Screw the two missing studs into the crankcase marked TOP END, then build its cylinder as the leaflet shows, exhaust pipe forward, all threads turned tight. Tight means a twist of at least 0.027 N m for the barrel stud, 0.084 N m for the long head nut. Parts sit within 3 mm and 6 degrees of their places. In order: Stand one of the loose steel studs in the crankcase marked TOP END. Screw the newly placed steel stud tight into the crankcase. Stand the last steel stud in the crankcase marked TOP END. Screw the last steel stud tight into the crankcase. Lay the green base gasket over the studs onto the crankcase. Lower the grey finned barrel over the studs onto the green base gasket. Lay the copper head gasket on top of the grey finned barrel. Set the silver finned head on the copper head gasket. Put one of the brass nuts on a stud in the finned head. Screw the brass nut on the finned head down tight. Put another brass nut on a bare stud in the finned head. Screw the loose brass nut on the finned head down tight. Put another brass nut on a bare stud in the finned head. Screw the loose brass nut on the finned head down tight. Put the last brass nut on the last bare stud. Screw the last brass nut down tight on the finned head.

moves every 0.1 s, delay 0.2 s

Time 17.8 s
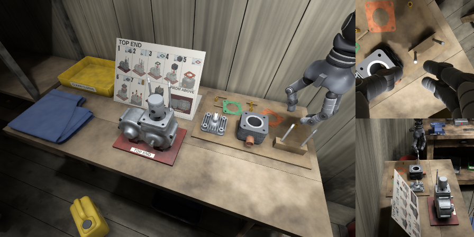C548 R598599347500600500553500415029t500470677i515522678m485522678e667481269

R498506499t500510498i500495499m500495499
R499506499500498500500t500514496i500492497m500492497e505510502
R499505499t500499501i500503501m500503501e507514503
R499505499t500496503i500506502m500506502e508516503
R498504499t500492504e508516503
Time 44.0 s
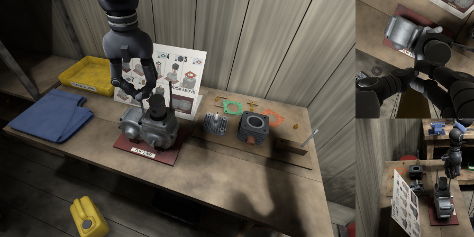C548 R471579346500600500600500497000t500492675i515511678m485503675e569446312

R497500501499552500500e504515515
R498500501500553499500
R499500501500553499500
R499500501500552500500e506517514
R500500502500553500500
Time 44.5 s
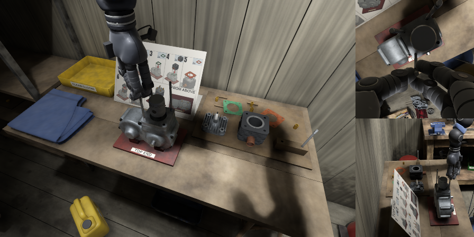C548 R470579347500600500555500417000t500492676i515510678m485502675e571453320

R501500501500553500500e506515513
R501500501499552500500
R502500501499553500500e506515512
R502500500500552500500
R502500500500552499500
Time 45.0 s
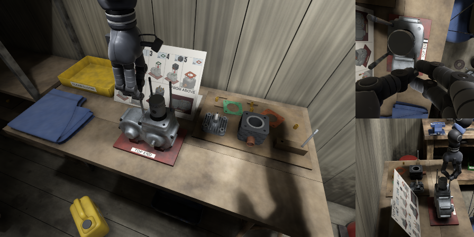C548 R470579349500600500465500406000t500492676i515510678m485502675e575461327

R502500499500551499500e505515510
R502500499500551500500
R502500498500551500500e506513508
R502500498499550500500
R502500497500551500500
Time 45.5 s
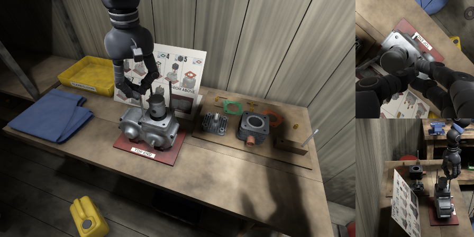C548 R471578350500600500404500473000t500492675i515511678m485502675e578468332

R502500497500550499500e504512508
R501500497500550499500t500513494i500487495m500494498
R501500496500549499500t500505498i500495498m500498499e503511507
R501500496500547500500t500499500i500501500m500501500e504510505
R500501497500538500500t500498500i500501500m500502500e502500499
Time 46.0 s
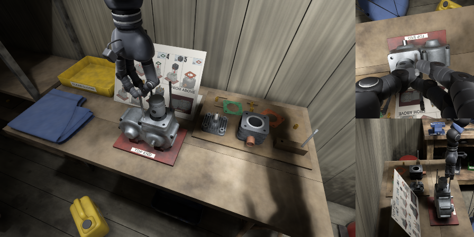C548 R473578349500600500419500559000t500492675i515511678m485503675e580475336

R499501498500520500500t500496500i500502500m500503500
Rt500496500i500503500m500504500
R499499499500501500500t500493500i500506499m500509501
Rt500493501m500510502
Ri500503499m500509502
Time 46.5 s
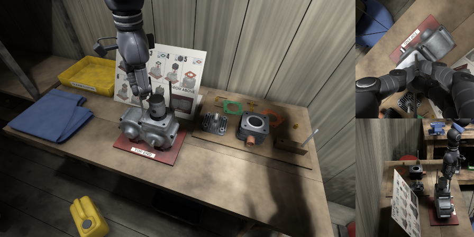C548 R473579348500600500460500592000t500488676i515515679m485506675e581475336

Ri500499500
R498499500500487500500i500499500m500503501
R497499501500468500500t500499500m500502501e497492496
R497499502500455499500
R496499501500450500500
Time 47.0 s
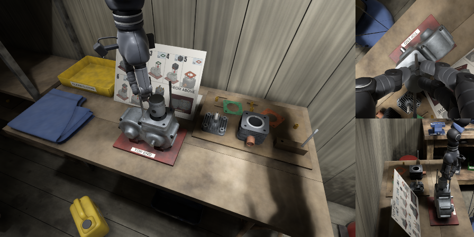C548 R473578348500600500455500589012t500482677i515518678m485516677e581475336

R496500501500450500500e497490493
R497499502501451500500e496488492
R496499501501450500500
R495498500500449500500e496489493
R496499499500449500500e495488491
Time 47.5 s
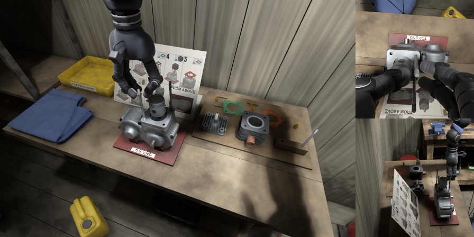C548 R472579349501600500403501524013t500481677i515518678m485517678e578469332

R495499498500449500500e494487490
R495499497500449500500e494488491
R496499498501449500500e494487491
R496499497501448500500e495487491
R497499497500448500500e495487490
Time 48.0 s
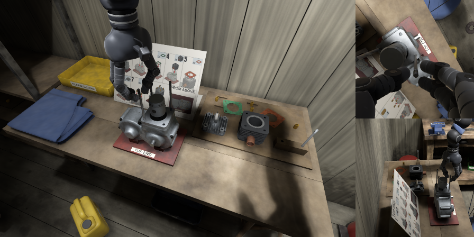C548 R471579349501600500422500437013t500481677i515518678m485517678e575462327

R497499496500448500500
R498499496500448500500
R498499496500447500500e495486487
R499498496500448500500e495485486
R500498495501449500500e496486486
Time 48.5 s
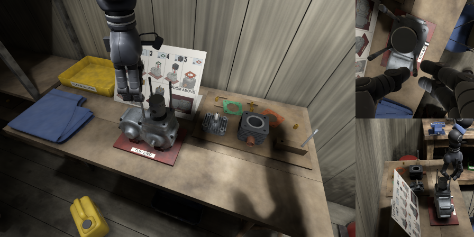C548 R470579348501600500505500400013t500481677i515518678m485517678e572455322

R500499496501449500500e496487488
R500500497500448500500e495487487
R501499497500448500500
R502499497500448500500
R502498498500449500500e495487486
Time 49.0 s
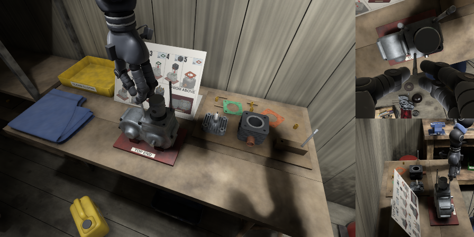C548 R470579346501600500583499445013t500481677i515518678m485517678e568447314

R502499499500448500500
R501499499500448500500
R502499499500448500500e493488485
R502499500500447500500t500502500i500499500m500498500
R501499501500448500500t500505500i500496500m500495500
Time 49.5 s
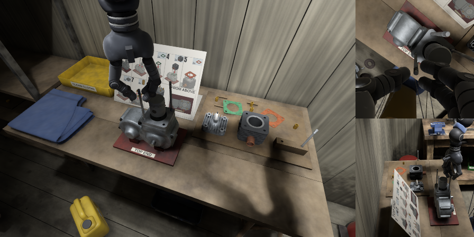C548 R472579346501600500594499534013t500481677i515518678m485517678e565440307

R501499502500449501500e490489486
R500499502500448501500t500505500i500496500m500495500
R500498502501448500500t500505500i500495500m500495500
R500499502501453500500t500505500m500495500
R499499501500471500500t500505500i500501500m500495500
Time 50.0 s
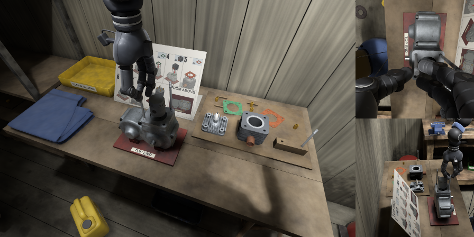C548 R473579347500600500528500596005t500486677i515515678m485513678e559434298

R499499500500489500500t500503498i500497498m500497498
Rt500509495i500491496m500494496
Rt500508496
R499499499500505500500t500505497i500494498m500498499
R498499498500523500500t500506498i500494498m500498500
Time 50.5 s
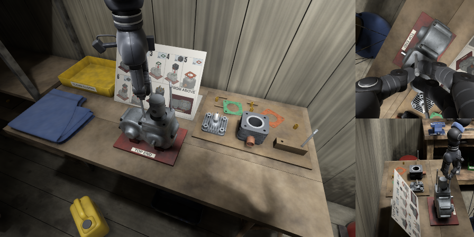C548 R474579348501600500483500599000t500491676i515513678m485506677e556432294

R498499497500541500500e511508512
R498499496500551500500t500506497i500493498m500497499
R497499496500552500500t500508496i500492497m500496498
R497499497499552500500t500510495i500490496m500494497e511512517
R497499497499552500500t500512494i500489495m500493497
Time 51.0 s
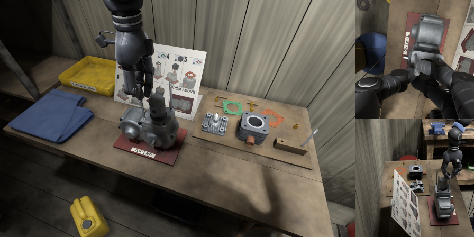C548 R473579347500600500532500595000t500491676i515512678m485505676e560434299

R496499497500552500500t500514492i500487494m500492496
R496499498500552499500t500515492i500486494m500491496
R496499498500552499500e507514516
R497499499500553500500e507514515
R497499499500552500500
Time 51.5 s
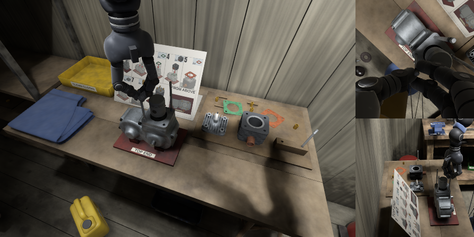C548 R472579346500600500595500531000t500492675i515511677m485503675e566441307

R497499500499552500500e506514517
R497500500499552500500
R498500500500552500500
R498500501500552500500e505516515
R498500501499552500500
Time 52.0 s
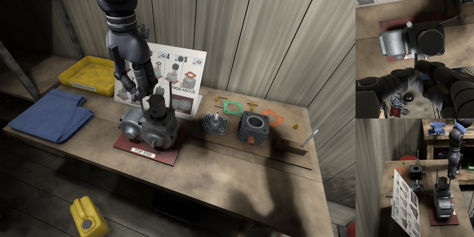C548 R470579347500600500581500441000t500492675i515511677m485502675e569448315

R499500501499552500500
R500500501500553499500e505515514
R501500501500552499500
R501500500500552500500e505515512
R501500501499552500500
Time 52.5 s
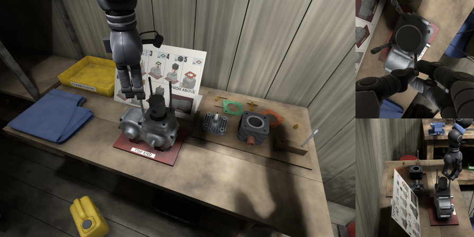C548 R470579348500600500501500400000t500492675i515511677m485502675e572456322

R502500500499552500500e506515512
R502500500500552500500
R502500499500552499500
R502500499500552499500e506515510
R502500498500551500500
